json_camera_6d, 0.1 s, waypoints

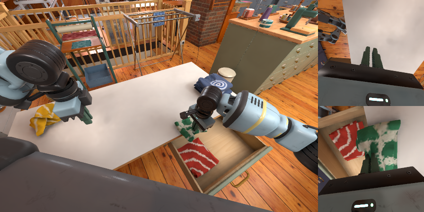R 178 109 552, 0 65 76, -46 -68 58, 4. L -248 45 389, -2 65 76, -32 -73 61, 9. Base. Head 12 50. Camera 1317, 0 -64 -77
{"right": {"position": [0.178, 0.109, 0.552], "rotation": [-0.890, 0.344, -0.299, -0.456, -0.677, 0.578], "gripper": 0.004}, "left": {"position": [-0.248, 0.045, 0.389], "rotation": [-0.947, 0.233, -0.222, -0.322, -0.726, 0.607], "gripper": 0.009}, "base": [0.000, 0.000, 0.000], "head": [0.211, 0.873]}

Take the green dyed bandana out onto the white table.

{"right": {"position": [0.168, 0.095, 0.564], "rotation": [-0.887, 0.348, -0.305, -0.463, -0.682, 0.566], "gripper": 0.000}, "left": {"position": [-0.249, 0.045, 0.389], "rotation": [-0.949, 0.227, -0.217, -0.314, -0.728, 0.609], "gripper": 0.009}, "base": [0.000, 0.000, 0.000], "head": [0.203, 0.873]}
